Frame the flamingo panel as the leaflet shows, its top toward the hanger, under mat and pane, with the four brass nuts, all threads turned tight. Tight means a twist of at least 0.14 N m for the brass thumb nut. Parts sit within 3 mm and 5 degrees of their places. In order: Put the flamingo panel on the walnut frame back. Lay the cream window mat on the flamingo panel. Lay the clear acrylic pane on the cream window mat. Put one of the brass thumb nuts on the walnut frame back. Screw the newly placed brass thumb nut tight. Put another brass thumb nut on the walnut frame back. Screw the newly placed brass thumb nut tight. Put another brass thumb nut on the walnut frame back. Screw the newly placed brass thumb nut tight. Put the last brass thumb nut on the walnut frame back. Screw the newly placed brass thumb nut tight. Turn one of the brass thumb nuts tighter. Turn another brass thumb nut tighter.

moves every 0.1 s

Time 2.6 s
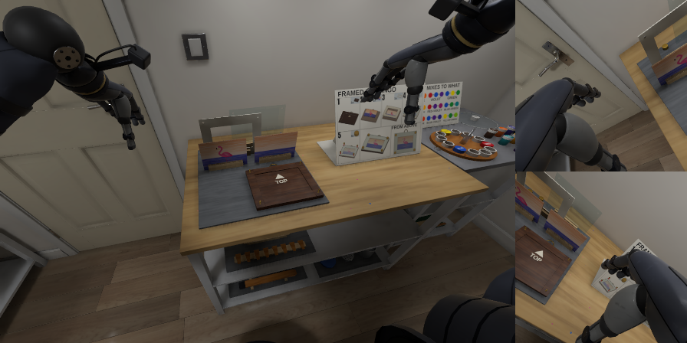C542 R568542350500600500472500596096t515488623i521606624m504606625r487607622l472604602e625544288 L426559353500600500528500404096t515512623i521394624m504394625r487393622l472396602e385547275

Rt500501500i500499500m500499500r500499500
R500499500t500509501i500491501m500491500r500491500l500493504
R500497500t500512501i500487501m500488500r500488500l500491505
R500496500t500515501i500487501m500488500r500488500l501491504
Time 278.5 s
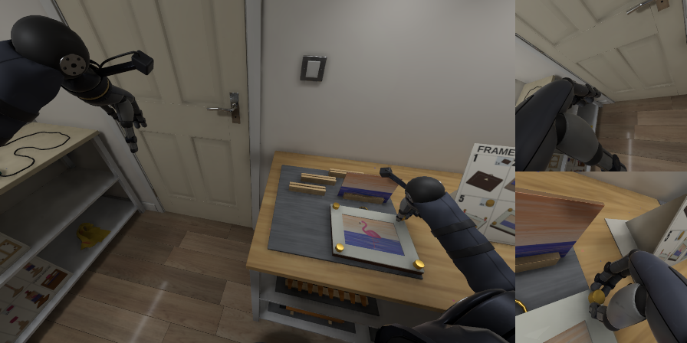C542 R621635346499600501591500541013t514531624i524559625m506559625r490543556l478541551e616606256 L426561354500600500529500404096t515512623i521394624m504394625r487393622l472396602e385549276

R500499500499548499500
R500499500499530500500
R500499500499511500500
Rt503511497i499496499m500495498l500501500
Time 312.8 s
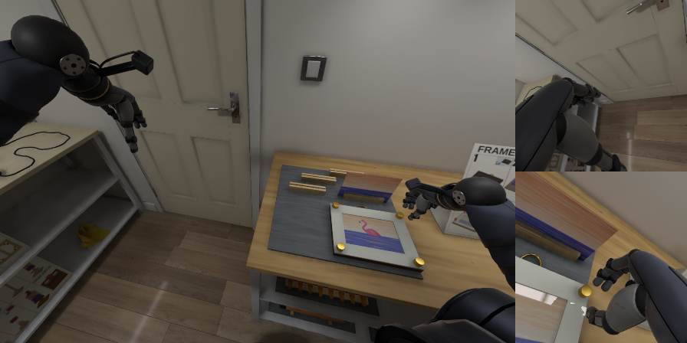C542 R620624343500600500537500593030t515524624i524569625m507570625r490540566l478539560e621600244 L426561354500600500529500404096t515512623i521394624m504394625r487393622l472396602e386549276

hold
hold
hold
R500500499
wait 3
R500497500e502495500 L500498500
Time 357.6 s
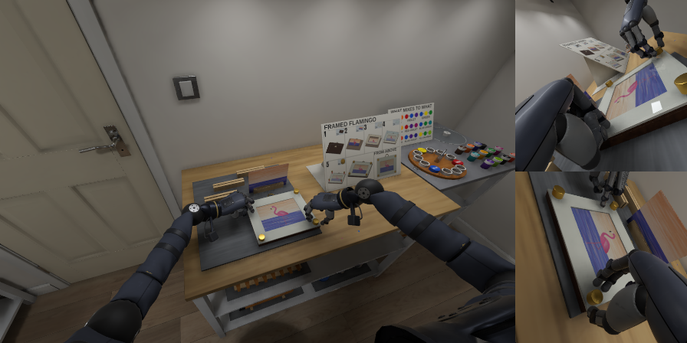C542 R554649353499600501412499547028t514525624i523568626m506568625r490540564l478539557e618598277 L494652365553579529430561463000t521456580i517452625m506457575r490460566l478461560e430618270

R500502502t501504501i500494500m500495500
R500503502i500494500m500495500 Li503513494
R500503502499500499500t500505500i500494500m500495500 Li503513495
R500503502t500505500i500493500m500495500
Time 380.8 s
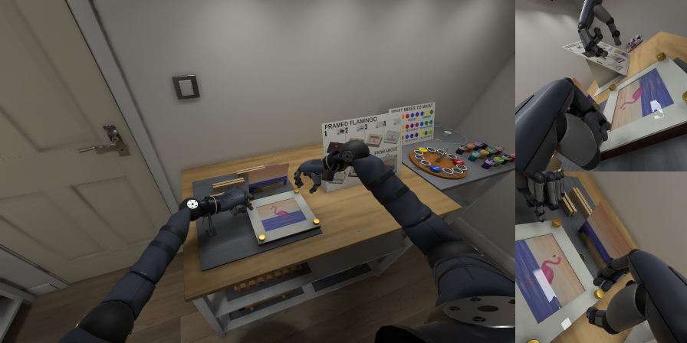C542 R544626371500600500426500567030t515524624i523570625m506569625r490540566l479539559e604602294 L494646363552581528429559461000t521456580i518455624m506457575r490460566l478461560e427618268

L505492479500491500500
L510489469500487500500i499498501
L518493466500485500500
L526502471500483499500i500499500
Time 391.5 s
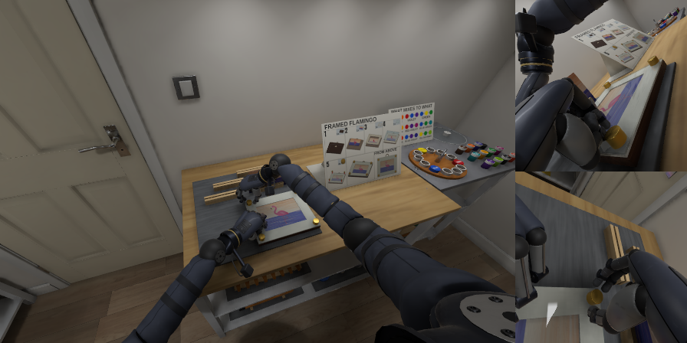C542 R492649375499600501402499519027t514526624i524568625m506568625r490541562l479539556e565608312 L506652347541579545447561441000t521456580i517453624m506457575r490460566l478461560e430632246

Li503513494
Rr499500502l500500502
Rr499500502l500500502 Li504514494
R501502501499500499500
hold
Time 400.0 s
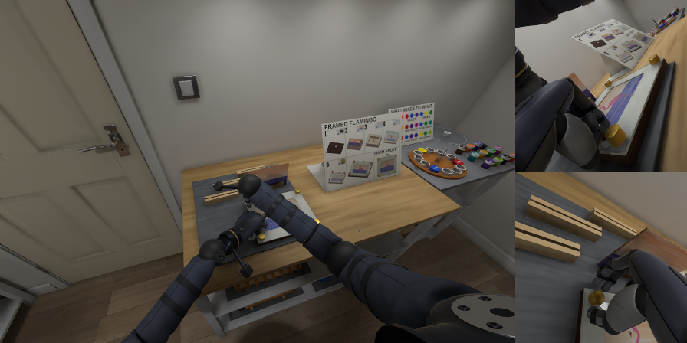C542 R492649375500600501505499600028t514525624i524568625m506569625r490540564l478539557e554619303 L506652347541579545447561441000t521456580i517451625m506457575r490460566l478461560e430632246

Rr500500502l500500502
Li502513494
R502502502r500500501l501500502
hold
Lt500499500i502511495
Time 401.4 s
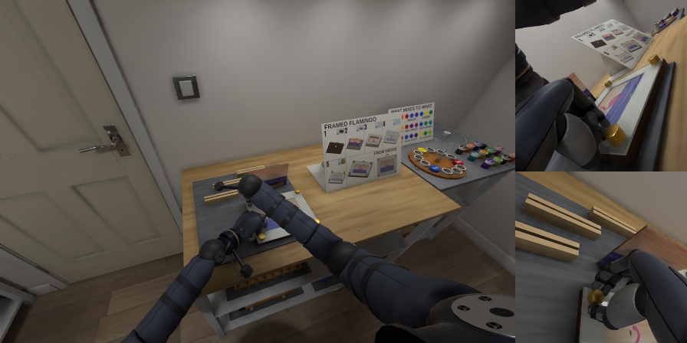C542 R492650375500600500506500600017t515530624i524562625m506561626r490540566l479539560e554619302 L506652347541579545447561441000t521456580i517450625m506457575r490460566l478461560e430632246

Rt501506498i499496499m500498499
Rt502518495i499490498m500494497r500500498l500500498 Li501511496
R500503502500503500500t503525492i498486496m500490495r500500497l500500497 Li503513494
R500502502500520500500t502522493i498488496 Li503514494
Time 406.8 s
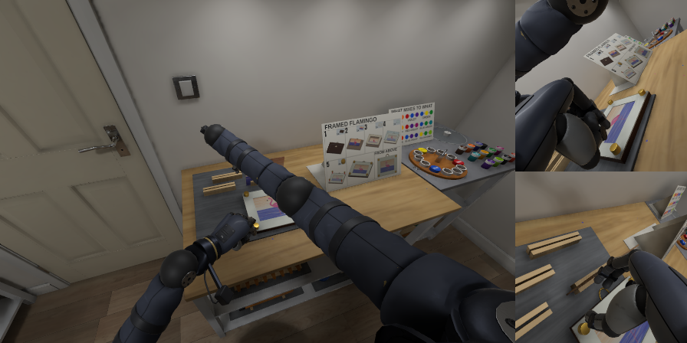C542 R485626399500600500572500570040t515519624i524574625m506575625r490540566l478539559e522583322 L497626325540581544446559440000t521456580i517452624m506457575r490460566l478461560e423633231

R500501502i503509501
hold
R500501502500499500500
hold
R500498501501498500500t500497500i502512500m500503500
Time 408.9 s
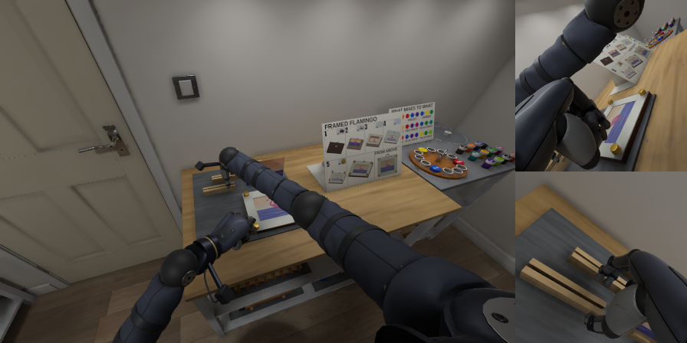C542 R467646400500600500472500596047t515516624i524578626m506578625r490540566l478539559e532593320 L497626325539581544446559440000t521456580i517452624m506457575r490460566l478461560e423633231

R501520500
R501517500
R500514500
R500511500
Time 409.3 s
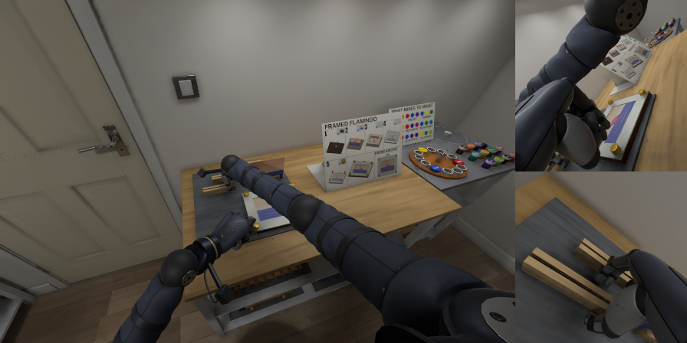C542 R467653400500600500472500596046t515516624i524578626m506577625r490540566l478539559e530595319 L497626325540581544446559440000t521456580i517452624m506457575r490460566l478461560e423633231

R500506500
hold
hold
Rt500502501i500497500m500499501
Rt500504501i500494500m500496501
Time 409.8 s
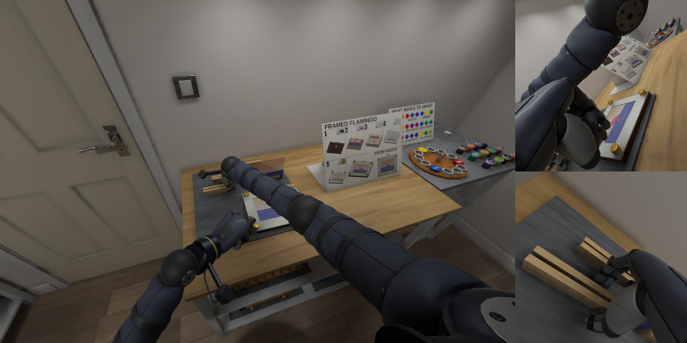C542 R467654400500600500472500596044t515517625i524576626m506576625r490540566l478539559e529595318 L497626325540581544446559440000t521456580i517452624m506457575r490460566l478461560e423633231

Rt500505500i500494500m500495500
Rt500506500i500494500m500494500
Rt500506500i500494500m500494500
Ri500494500m500495500
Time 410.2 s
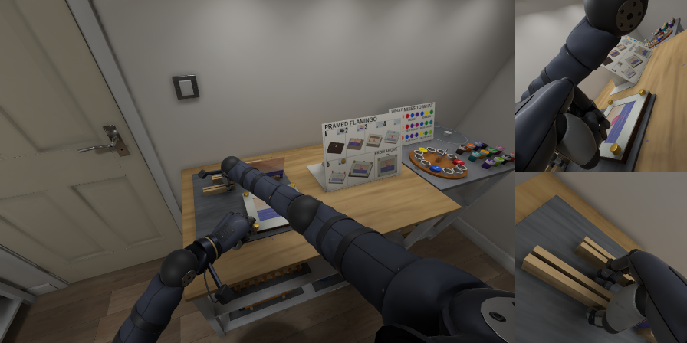C542 R467654400500600500472500596029t515524625i524568626m506568626r490540566l478539559e529595318 L497626325540581544446559440000t521456580i517452624m506457575r490460566l478461560e423633231

Rt500505500i500494500m500494500
Rt500506500i500494500m500494500
Rt500506500i500494500m500495500
Rt501505499i499497499m500498499
Rt502517495i498492497m500493497r500501498l501500498
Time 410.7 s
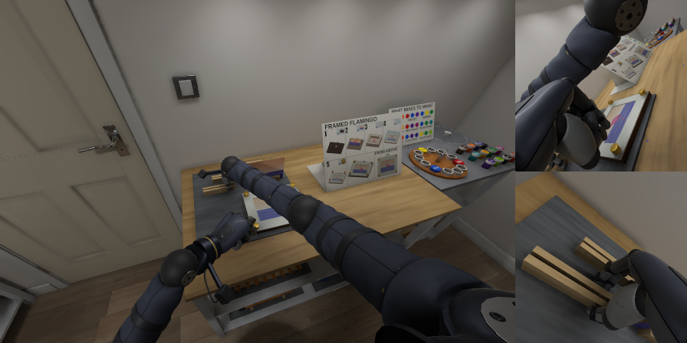C542 R467654400500600500472500596022t515527625i524563626m506564626r490540566l478539559e529595318 L497626325540581544446559440000t521456580i517452624m506457575r490460566l478461560e423633231

Rt503528490i498486495m499488494r500500497
Rt503531487i498484494m499485493r500500497l501500497
Rt503532487i497482494m499484493r500500497
Rr500500497l501500498
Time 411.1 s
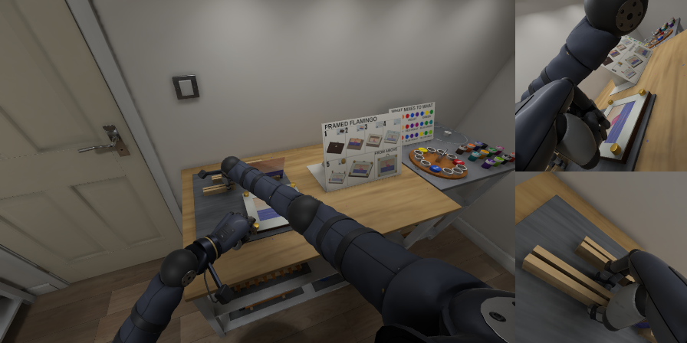C542 R467654400500600500472500596019t515529624i524563626m506563625r490540563l479539556e529595318 L497626325540581544446559440000t521456580i517452624m506457575r490460566l478461560e423633231

Rr500500497l500500498
Rr500500497l500500498
hold
Rr500501497l500501498
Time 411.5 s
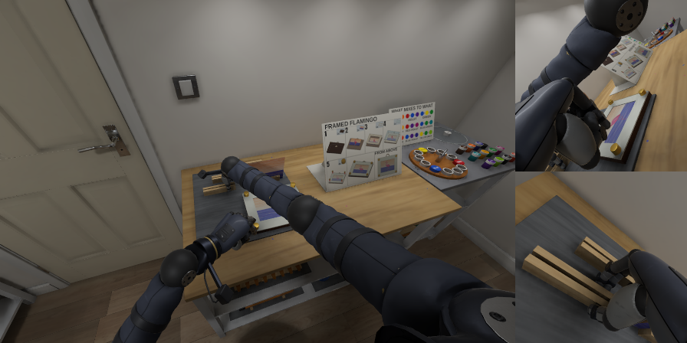C542 R467654400500600500472500596019t514529625i523563626m505563625r490540559l479539554e529595318 L497626325540581544446559440000t521456580i517452624m506457575r490460566l478461560e423633231

R501499495e508502501
R503499490500499500500
R503499486i498481493r499501499l500501499 L500500499
R504499484
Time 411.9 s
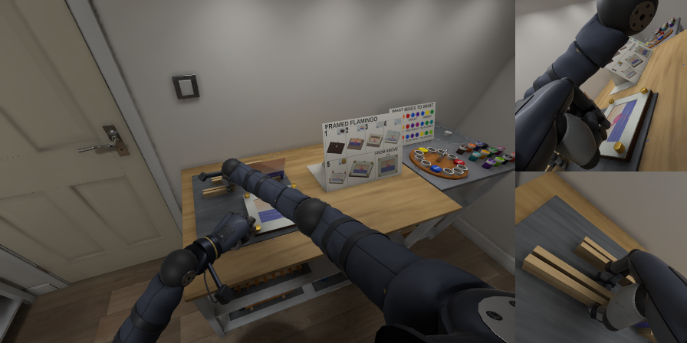C542 R468654396500600501471499596019t514530624i524563626m506564626r490541557l478541552e534597318 L496626325540581543446559440000t521456580i517452624m506457575r490460566l478461560e423633230

R504499483
R504499484m500483492r500501499l500501499
R503499484
R504498484
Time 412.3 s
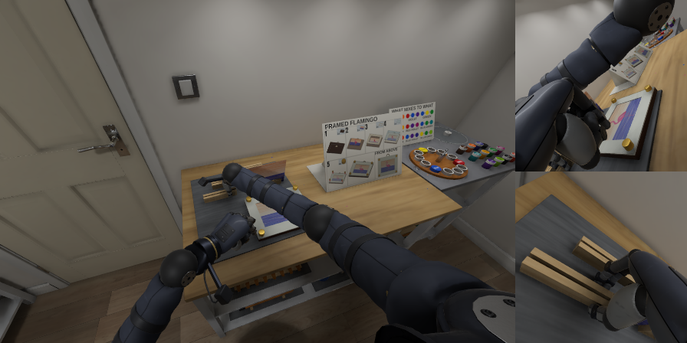C542 R469654390500600501471499596019t514530624i525563626m507564626r490542556l478542551e540602316 L496626325540581543446559440000t521456580i517452624m506457575r490460566l478461560e423633230

R504498484
R504498486
R502498490
hold
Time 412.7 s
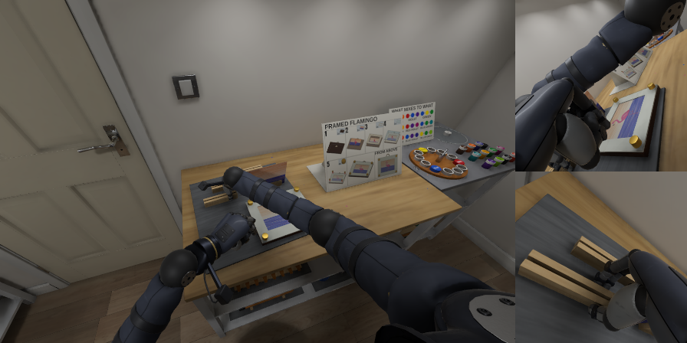C542 R470654386500600501471499596019t514530624i525563626m507564626r490542556l478542551e544604315 L496626325540581543446559440000t521456580i517452624m506457575r490460566l478461560e423633230

Rt505531488r500501500
hold
R500499499500500500500
hold
Rt506531487
hold
R500499499
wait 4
Rt504518495i498490497m499490496
Rt500502500i500499500m500499500
Rt500499500i500501500m500501500
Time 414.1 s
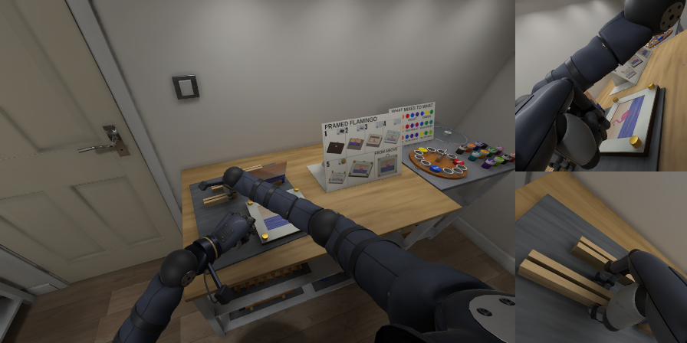C542 R470654386500600501471499596020t514528625i525563626m507564626r490543556l478542551e544604315 L496626325540581544446559440000t521456580i517452624m506457575r490460566l478461560e423633230

Rt500498500i500503500m500502500
Rt500497499i500503499m500503499
R500500500t501494499i500507499m500506499r500499502l500499501
Rt501492499i499510499m499510499r500497503l500498504
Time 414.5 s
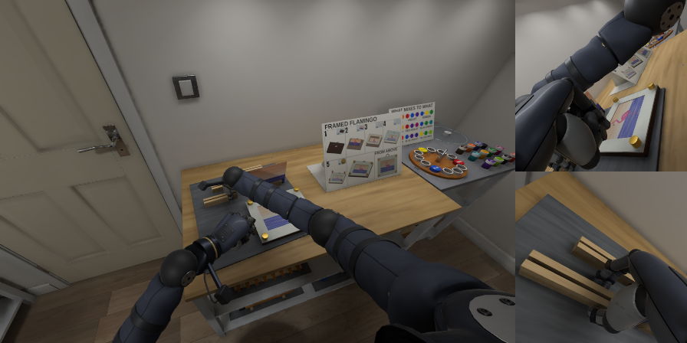C542 R470654386500600500471499596029t514525624i525568626m507569625r490543557l478542551e544604315 L496626325540581544446559440000t521456580i517452624m506457575r490460566l478461560e423633231

Rt501494500i499507500m499506500r500498506l501497504
Rr500499505l501499505
Rr500499504
Rr500499503l500500503
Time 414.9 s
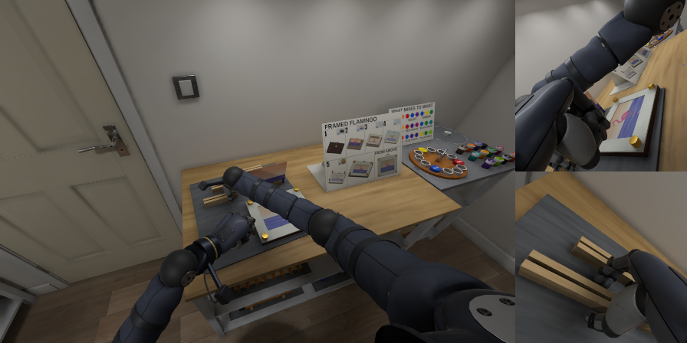C542 R470654386500600500471499596041t515519624i524575625m506575625r490540563l479539557e544604315 L496626325540581544446559440000t521456580i517452624m506457575r490460566l478461560e423633231

Rt500501500r500500502
Rr500500502l500500502
hold
Rr500500501
hold
R500496499
R500488499
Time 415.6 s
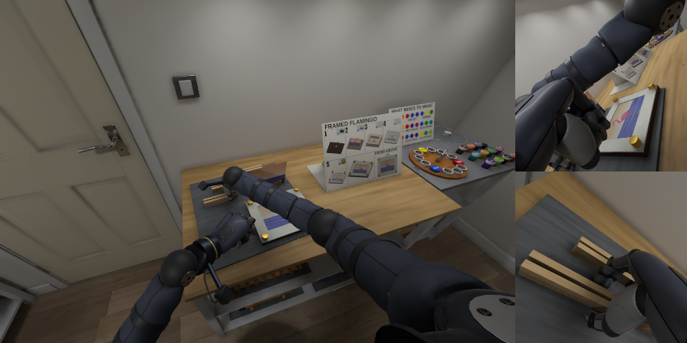C542 R470654386500600500471499596040t515519624i524575626m506575625r490540566l478539559e544604315 L496626325540581544446559440000t521456580i517452624m506457575r490460566l478461560e423633230

R500479499
R499473498
R498467496499500500500
R496460492
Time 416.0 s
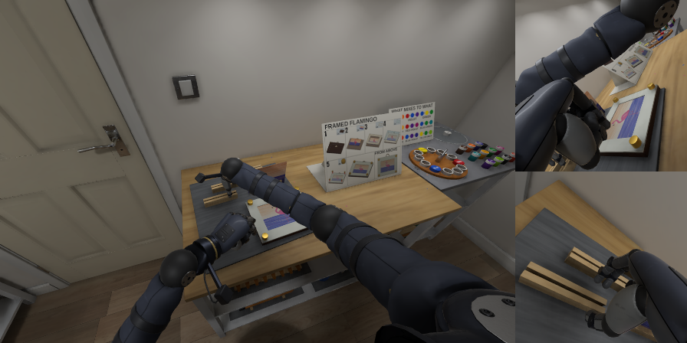C542 R470643385500600500471500596040t515519624i524575626m506575625r490540566l478539559e545602317 L496626325540581544446559440000t521456580i517452624m506457575r490460566l478461560e423633230

R497456486
R500455481
R505458476e510492506
R509464472e513494505
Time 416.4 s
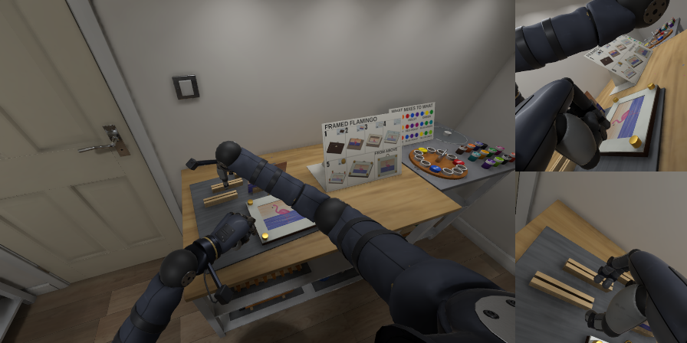C542 R470624377499600500471500596040t515519624i524575626m506575625r490540566l478539559e548598320 L496626325540581544446559440000t521456580i517452624m506457575r490460566l478461560e423633231

R510471473
R508479480
R504488487
R501495495
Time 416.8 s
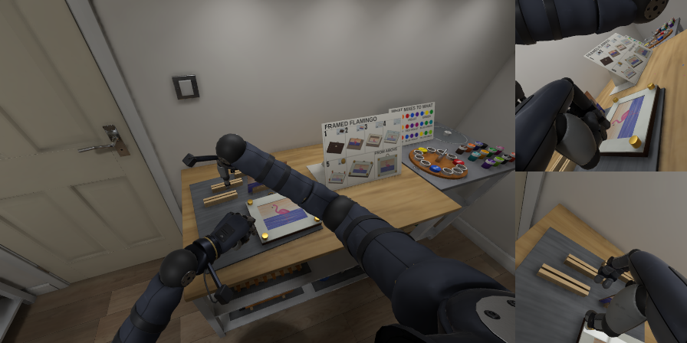C542 R473614368499600500471500596040t515519624i524575626m506575625r490540566l478539559e551598321 L496626325540581544446559440000t521456580i517452624m506457575r490460566l478461560e422633231

hold
R500500500
hold
hold
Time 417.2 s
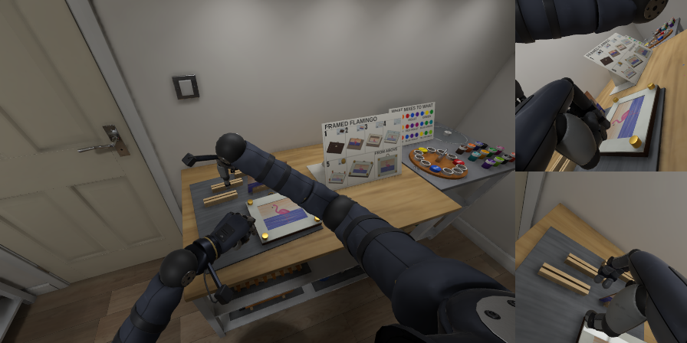C542 R473614368500600500471500596040t515519624i524575626m506575625r490540566l478539559e551597321 L496626325540581544446559440000t521456580i517452624m506457575r490460566l478461560e423633231

hold
hold
hold
hold
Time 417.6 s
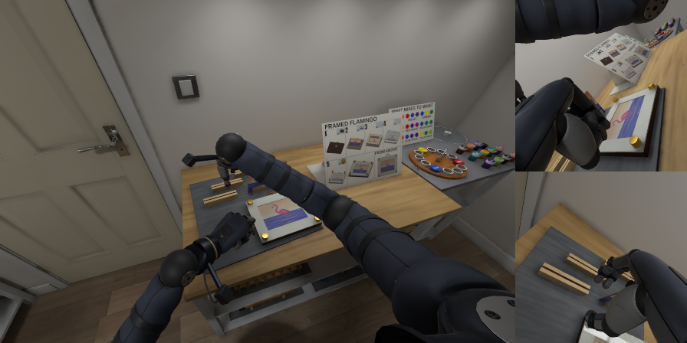C542 R473614368500600500471500596040t515519624i524575626m506575625r490540566l478539559e551597321 L496626325540581544446559440000t521456580i517452624m506457575r490460566l478461560e423633231

hold
hold
hold
hold
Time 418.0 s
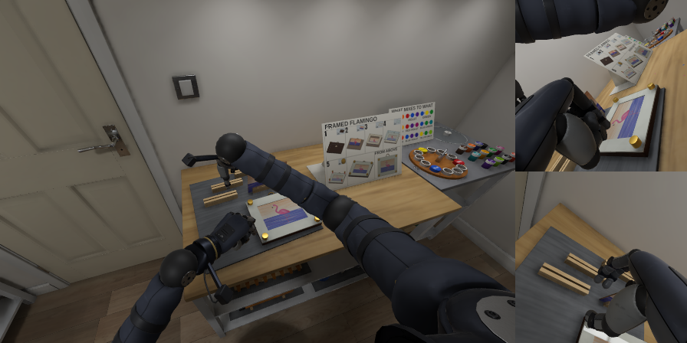C542 R473614368500600500471500596040t515519624i524575626m506575625r490540566l478539559e551597321 L496626325540581544446559440000t521456580i517452624m506457575r490460566l478461560e423633231

done
